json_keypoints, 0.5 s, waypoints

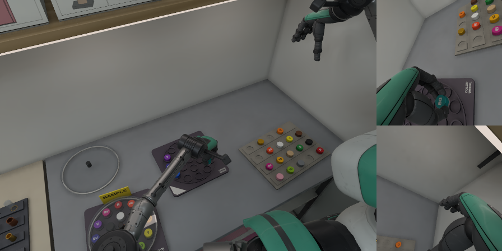R 570 -133 424, 0 0 -100, 100 0 0, 96, tips 15 -12 123, 21 106 124, 4 106 125, -13 107 122, -28 104 102. L 472 203 79, 1 1 -100, -75 66 0, 18, tips 15 -30 124, 24 -63 125, 6 -64 125, -10 -42 56, -22 -41 51. Base. Camera -14 377 821, 66 -14 -73, -24 -97 -3
{"right": {"points": [570.1, -132.6, 543.7, 511.9, -132.5, 423.8, 627.9, -132.6, 423.6], "thumb": [14.9, -12.0, 123.1], "index": [21.1, 105.6, 124.2], "middle": [3.9, 106.3, 125.3], "ring": [-12.5, 106.7, 121.6], "little": [-28.1, 104.4, 102.2]}, "left": {"points": [471.2, 202.2, 198.7, 457.9, 215.4, 78.6, 486.7, 190.3, 78.7], "thumb": [15.3, -30.2, 123.9], "index": [23.7, -62.7, 125.4], "middle": [5.7, -64.0, 125.1], "ring": [-10.2, -41.7, 56.5], "little": [-21.7, -41.5, 51.3]}, "base": [0.0, 0.0, 0.000]}

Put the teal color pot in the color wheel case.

{"right": {"points": [570.0, -132.6, 543.7, 511.9, -132.6, 423.7, 627.9, -132.7, 423.7]}, "left": {"points": [454.0, 278.2, 176.9, 445.6, 287.0, 57.0, 462.8, 271.5, 56.9], "thumb": [16.4, -45.7, 119.0], "index": [22.4, -55.0, 123.0], "middle": [5.6, -55.9, 121.8], "ring": [-9.6, -41.1, 57.0], "little": [-21.2, -41.1, 51.5]}}
